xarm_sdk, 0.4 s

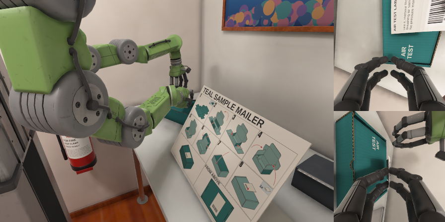R 560 249 140, 70 61 -38, 38 14 91, 0, tips 18 -6 145, 18 6 145, -18 5 146, -18 -5 147. L 598 400 137, 13 4 -99, -94 -33 -13, 4, tips 18 10 147, 18 -10 147, -18 -10 147, -18 10 147. Base. Camera 106 -524 490, 36 83 -42, 90 -42 -7
right.set_servo_cartesian([559.9, 248.9, 140.3, 112.6, -7.8, 127.8])
right.set_gripper_position(0)
right.move_thumb(18.5, -5.6, 145.2)
right.move_index(18.4, 5.7, 145.5)
right.move_middle(-18.4, 5.2, 146.0)
right.move_ring(-18.4, -5.4, 147.0)
left.set_servo_cartesian([598.2, 399.8, 136.9, -172.4, -0.3, -70.8])
left.set_gripper_position(27)
left.move_thumb(18.4, 10.1, 146.6)
left.move_index(18.4, -9.9, 146.5)
left.move_middle(-18.4, -10.4, 146.8)
left.move_ring(-18.4, 10.4, 146.8)
base.move(0.0, 0.0, 0.0)

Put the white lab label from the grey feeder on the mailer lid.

right.set_servo_cartesian([560.4, 247.5, 117.6, 113.0, -6.5, 125.8])
right.set_gripper_position(2)
right.move_thumb(18.5, 4.6, 139.9)
right.move_index(18.4, -10.3, 137.4)
right.move_middle(-18.4, -9.2, 139.9)
right.move_ring(-18.4, 18.8, 131.7)
left.set_servo_cartesian([598.3, 399.9, 136.8, -172.4, -0.2, -70.8])
left.set_gripper_position(28)
left.move_index(18.4, -10.2, 146.7)
left.move_middle(-18.4, -10.4, 147.2)
left.move_ring(-18.4, 10.5, 147.1)
base.move(-0.1, -0.1, 0.0)
